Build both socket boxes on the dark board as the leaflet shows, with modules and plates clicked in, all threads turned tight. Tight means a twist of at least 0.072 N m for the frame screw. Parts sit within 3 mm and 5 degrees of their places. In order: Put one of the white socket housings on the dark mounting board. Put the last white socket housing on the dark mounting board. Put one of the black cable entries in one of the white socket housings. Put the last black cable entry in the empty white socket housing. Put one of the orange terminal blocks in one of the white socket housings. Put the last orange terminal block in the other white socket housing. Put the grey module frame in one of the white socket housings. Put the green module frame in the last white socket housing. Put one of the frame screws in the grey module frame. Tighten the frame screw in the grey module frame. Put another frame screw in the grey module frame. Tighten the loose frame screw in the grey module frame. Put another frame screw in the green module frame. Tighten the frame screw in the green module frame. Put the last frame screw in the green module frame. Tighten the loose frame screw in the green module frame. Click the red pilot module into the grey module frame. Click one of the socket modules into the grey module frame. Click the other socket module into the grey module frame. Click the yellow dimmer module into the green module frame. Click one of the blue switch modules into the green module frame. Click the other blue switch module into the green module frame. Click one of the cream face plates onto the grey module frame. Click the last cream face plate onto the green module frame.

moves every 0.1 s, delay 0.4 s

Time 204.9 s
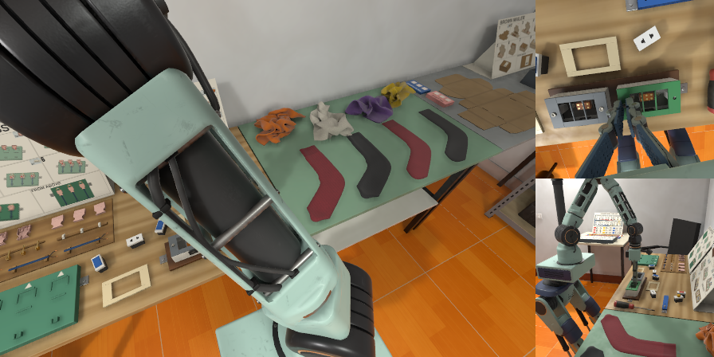C549 R466655337500600500591500542007e473516283

R500500500500500500510
R500500500500500500508
hold
hold
R500500500500498500500
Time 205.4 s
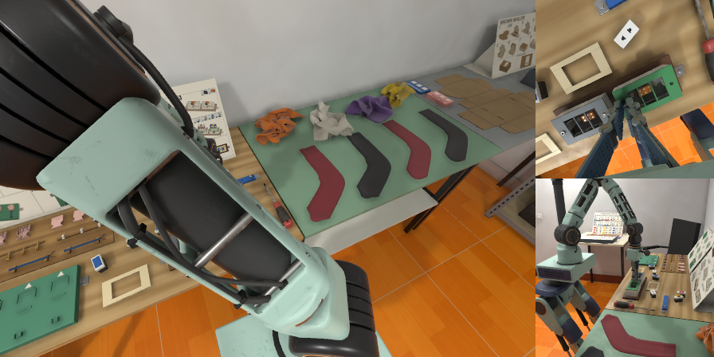C549 R466655337500600500597500523007e469518280

R500499500500480500500
R500498500500456500500
R500499500500443500500
R500500500500440500500
R500500500500441500500
